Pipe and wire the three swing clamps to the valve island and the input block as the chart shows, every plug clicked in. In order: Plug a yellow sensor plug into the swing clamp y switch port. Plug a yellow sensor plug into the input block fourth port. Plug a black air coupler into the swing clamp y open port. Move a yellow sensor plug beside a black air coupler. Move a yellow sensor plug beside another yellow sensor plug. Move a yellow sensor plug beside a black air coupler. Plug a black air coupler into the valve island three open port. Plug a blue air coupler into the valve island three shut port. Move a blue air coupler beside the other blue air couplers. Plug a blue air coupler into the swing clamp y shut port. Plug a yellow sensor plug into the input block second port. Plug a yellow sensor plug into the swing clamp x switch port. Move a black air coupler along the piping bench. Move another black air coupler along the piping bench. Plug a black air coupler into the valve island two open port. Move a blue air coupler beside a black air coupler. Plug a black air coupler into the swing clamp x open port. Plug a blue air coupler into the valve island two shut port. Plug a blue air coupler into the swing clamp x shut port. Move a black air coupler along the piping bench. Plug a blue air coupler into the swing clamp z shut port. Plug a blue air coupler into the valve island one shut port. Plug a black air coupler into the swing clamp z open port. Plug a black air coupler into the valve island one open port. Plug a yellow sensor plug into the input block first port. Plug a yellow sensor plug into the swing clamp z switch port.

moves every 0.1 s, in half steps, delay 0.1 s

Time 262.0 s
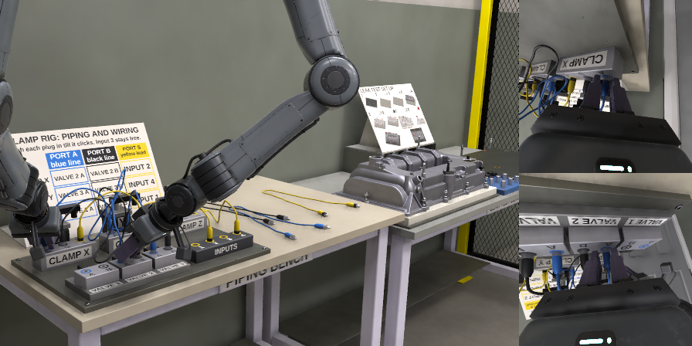C513 R429618556435569530457499410021e534525546 L382619573489570571401501483020e399529460

R511482494e518494505 L500482487
R522466489e533488506 L503470476
R527456487500498500500 L506460471
R525448486500496500500 L504452474500496500500
R516434491500492500500 L500446481500488500500e506486458
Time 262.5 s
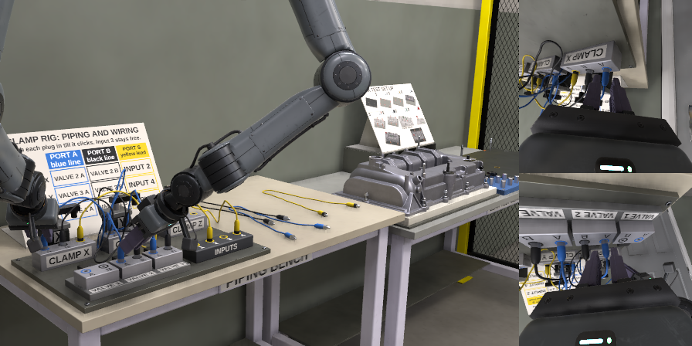C513 R433612553434569530457498410021e540522547 L382613568489570571401501483020e399527453

R511422494500486500500 L498438488500480500500e514490466
R509416501499484498500 L496432495500472500500e529496472
R512420505498486494500 L496428495500468500500
R522438516496492489500 L502434485497472499500
R534460529493498483500 L509446470492476496500
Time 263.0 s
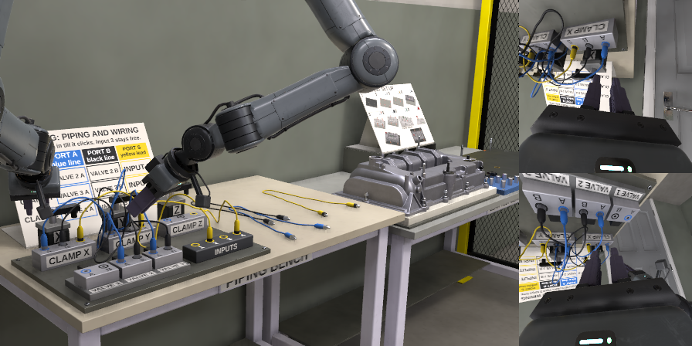C513 R437590553433571521468498405021e554516553 L382595565475570566407501463020e405525444

R546478540490504476500 L520464450486484494500
R554490546488510470500 L531478433479494492500
R556496545488512470500 L537488417474500489500
R559496548490512468500 L541492410472502486500
R561494548490512468500 L542494407472502486500
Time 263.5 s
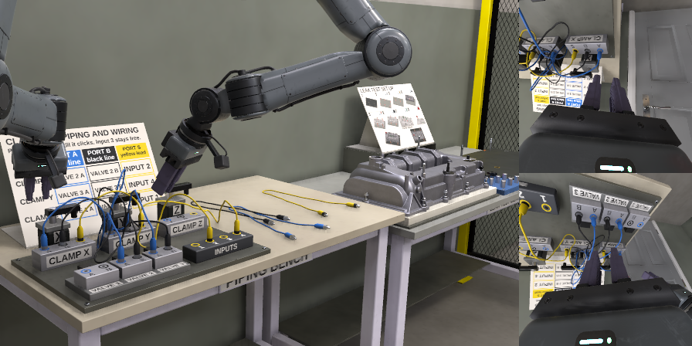C513 R450584563453587516463497407021e561510560 L388585549473582551412500453020e410521434

R556494545488512470500 L542494407472504486500
R548496539490510474500 L542496407472504486500
R537496532493508479500 L540496408473502488500
R522498516496504489500e502496480 L536494422476502489500
Re500498494 L526496442482502491500
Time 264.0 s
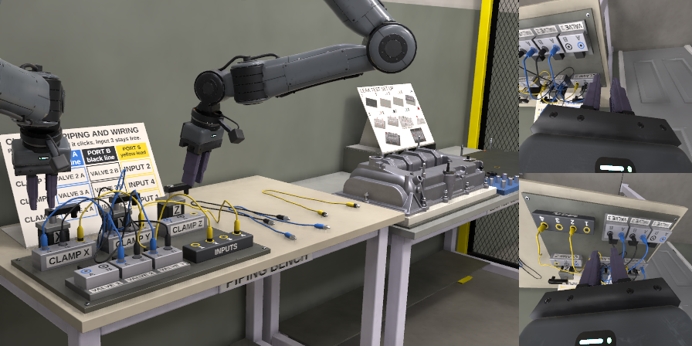C513 R464582575478597511454500411021e563508560 L400583523486595528411500455020e412511420

R501500504 L513500469490502495500
L505500490
R500500500 L500500500
hold
hold
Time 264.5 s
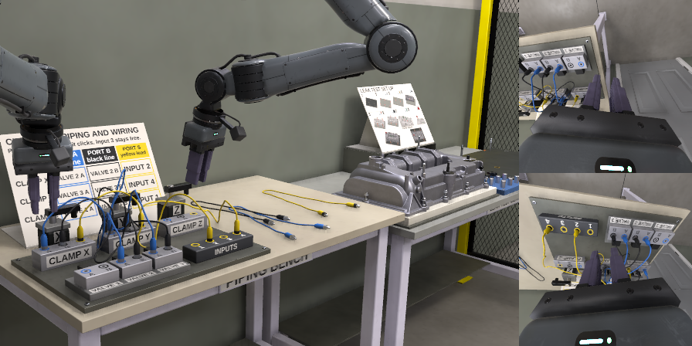C513 R465582575480597511454500411021e564507559 L403582515490597520410500456020e415507416

hold
B502498499
B507494495
B515489490
B523483485
B530478481
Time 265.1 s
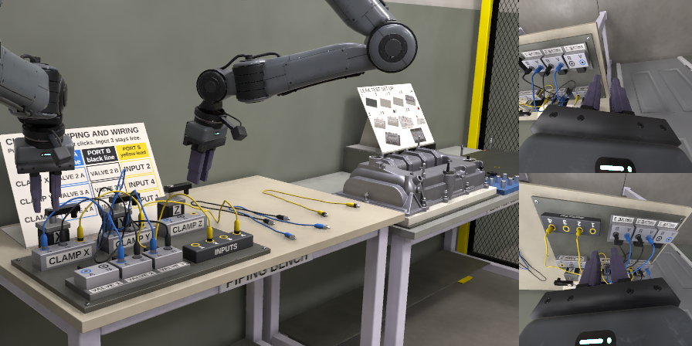C513 R466582579480597511452500412021e564507562 L403582520490597520410500457020e413507421

B535473476
B541469472
B545465470
B549462468
B551460466
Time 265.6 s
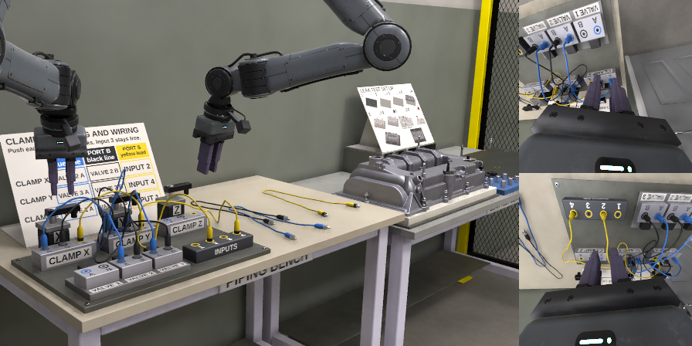C513 R470582605481597513444500417021e566507578 L401582552492597521406500466020e402507452

B552459464
B552459464
B552460465
B550462467
B547464469
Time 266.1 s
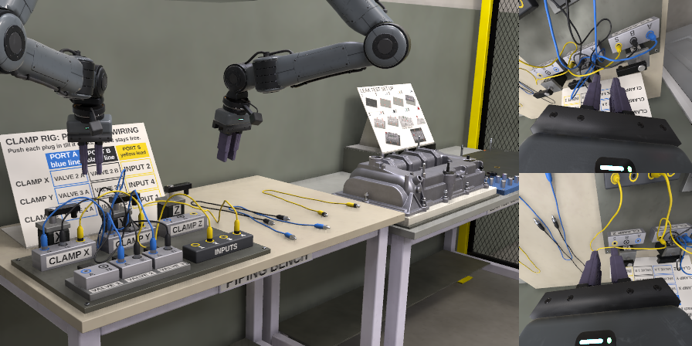C513 R480582641483597516433500425021e571507600 L405582597495597522402500479020e392507499

B542467471
B537472474
B532476479
B525481483
B518487488
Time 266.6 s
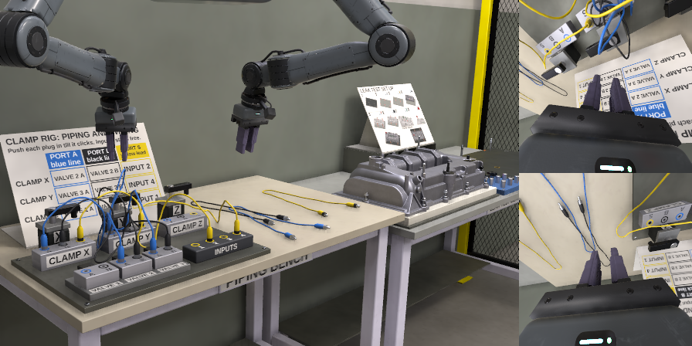C513 R491582667485597517426500433021e577507617 L411582632498597522401500490020e388507535

B510492493
hold
hold
hold
hold
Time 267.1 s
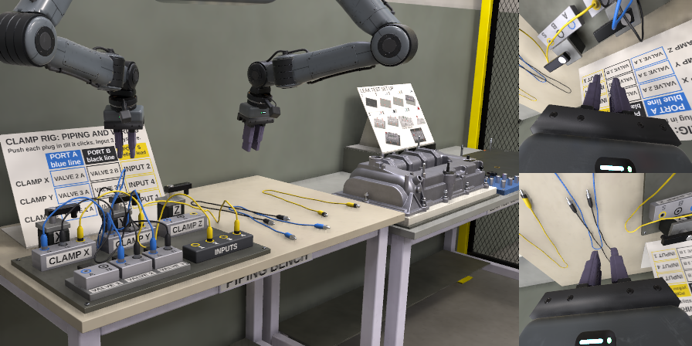C513 R494582673485597517424500435021e579507621 L414582639498597522400500492020e388507543

hold
hold
R501512504496498495500
R507524508491498490500
R513538515484496484500
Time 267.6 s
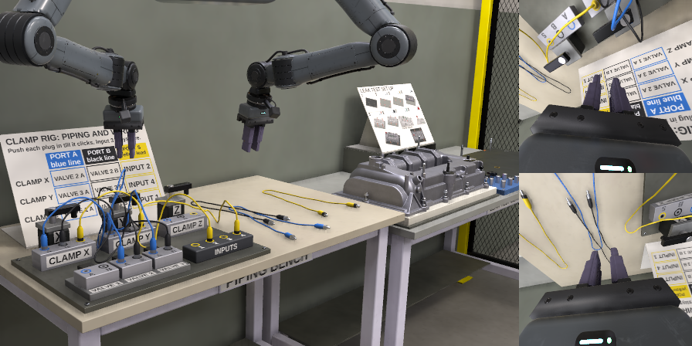C513 R494583673487598516425501434021e578508620 L414582639498597522400500492020e388507543

R517548515479494479500
R517552520478494478500
R519556519478494476500
R522556522477494474500
R519554521475494474500
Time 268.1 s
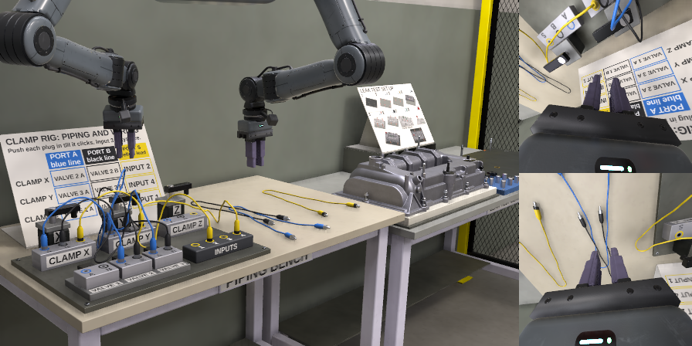C513 R499597678505600498428502430021e556520615 L414582640498597522400500492020e388507543

R517552522476492476500
R517552522476492476500
R519552521477494474500
R519552521478494476500
R517548522478494478500
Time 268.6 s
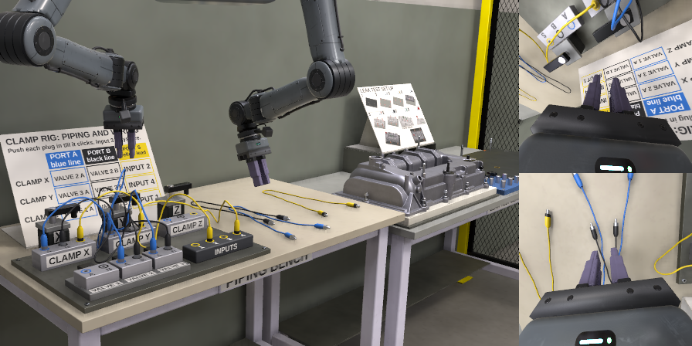C513 R504612684530592476434502425021e542529633 L414582640498597523400500492020e388507544

R515544520481494479500
R511534515484496484500
R509522508491498490500
R505510503494498495500
hold
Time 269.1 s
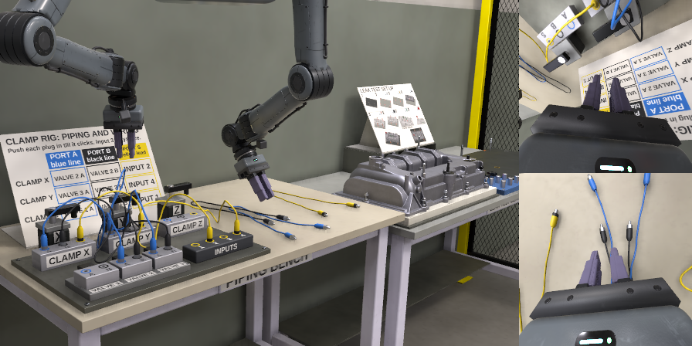C513 R508623688546581463437500422021e532531649 L414582640498597523400500492020e388507544

hold
hold
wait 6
R499500498
hold
hold
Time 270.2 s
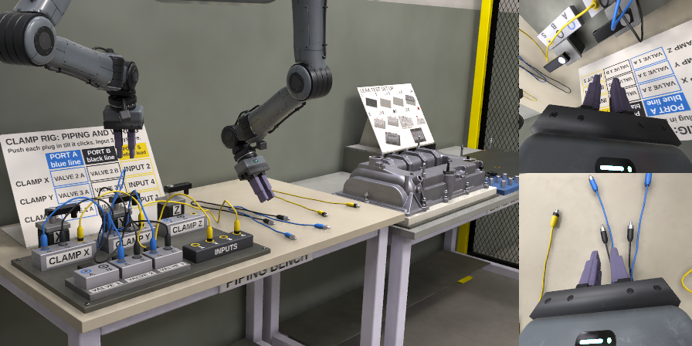C513 R508623688547580462438500422021e532531650 L414582640498597522400500492020e388507543

hold
R515508489496498495500
R530516476493496490500
R540520468492494488500
R540520468492494488500
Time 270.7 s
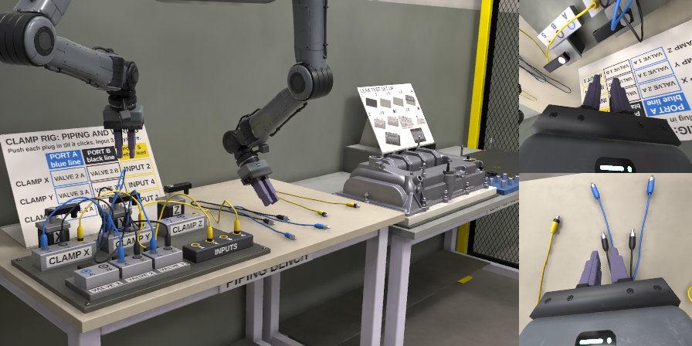C513 R512625684552576461439500421021e532531650 L414582640498597522400500492020e388507543

R532520475493496490500
R519520486
R508520493499500498500
R505520496499500498479
R502514499
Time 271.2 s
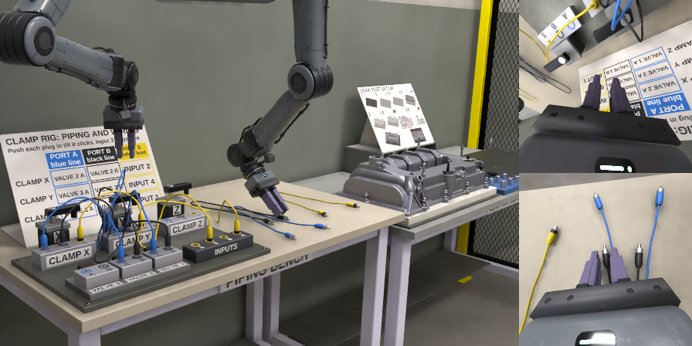C513 R519631679557571459441500419021e533531652 L414582640498597522400500492020e388507543

R500506500
hold
hold
hold
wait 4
Re498498513
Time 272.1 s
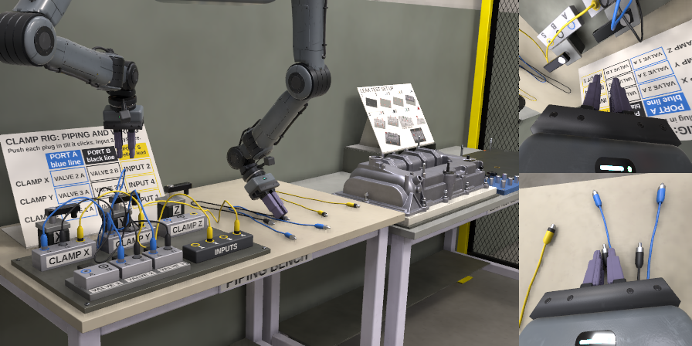C513 R518632679557571459441500419012e531531654 L414582640498597522400500492020e388507543

hold
Re495500516
Re492498521
Re492498521
R500500500
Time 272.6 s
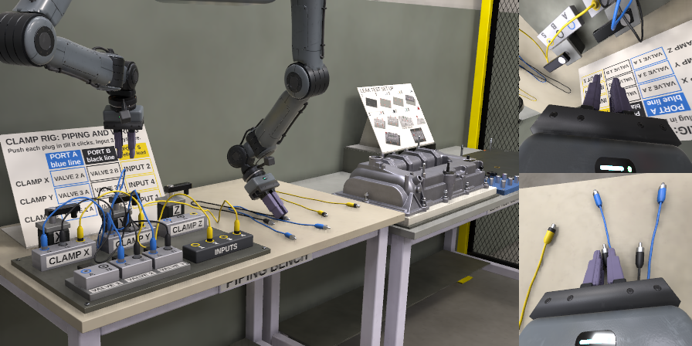C513 R519632679557571459442500419012e530531657 L414582640498597523400500492020e388507543

R500496500
R500482500
R500464500
R497454497500502500500
R493456492500506500500
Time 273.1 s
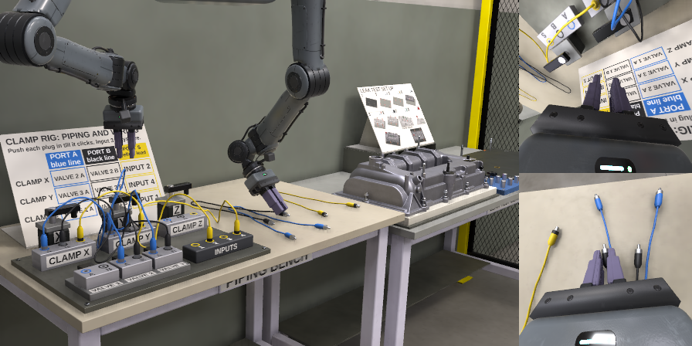C513 R518628680557571459441500419012e531531655 L414582640498597523400500492020e388507543

R484470484499512498500
R473486475499518498500
R463498468498524501500
R460504466500526500500
R460506466500526500500
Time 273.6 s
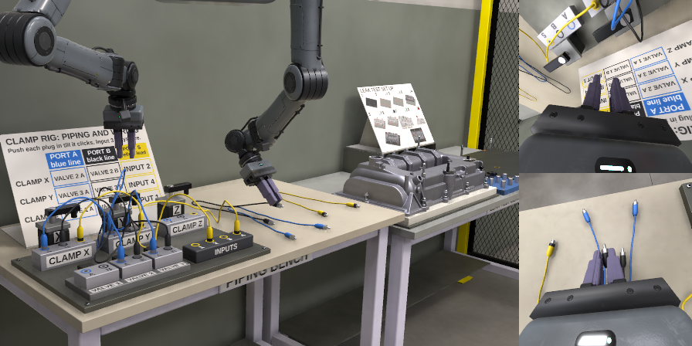C513 R513621674551571451430500428012e528532645 L414582640498597522400500492020e388507543

R461506464500528500500
R462506466500528500500
R460504466500526500500
R464508472500522500500
R469514476500520500500
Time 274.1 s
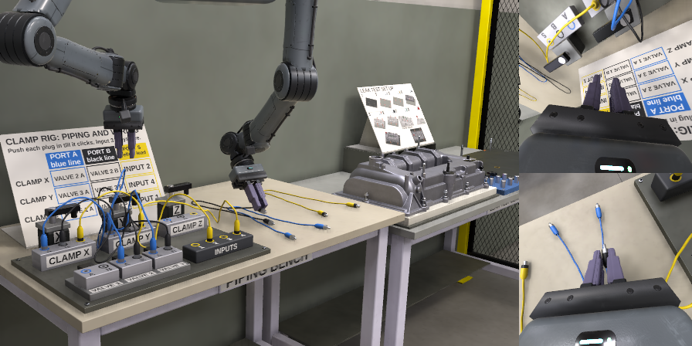C513 R502623665536571440414500449012e522532640 L414582640498597522400500492020e388507543

R480520483500514500500
R489526493501508502500
R497530499
R498532501
R500524500
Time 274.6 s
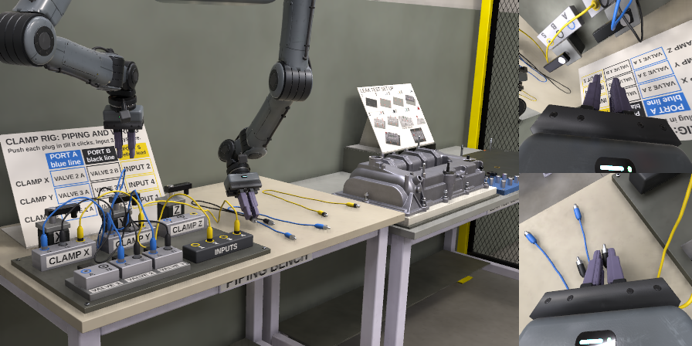C513 R497629661529571436409500459012e519532642 L414582640498597522400500492020e388507543

Re499500517
R500502500
hold
R500500500500500500514
R500500500500500500508
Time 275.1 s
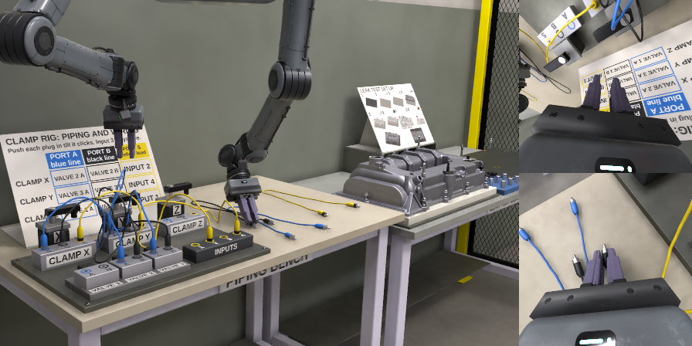C513 R497632661529571436409500459012e519532646 L414582640498597523400500492020e388507543

hold
hold
hold
hold
hold
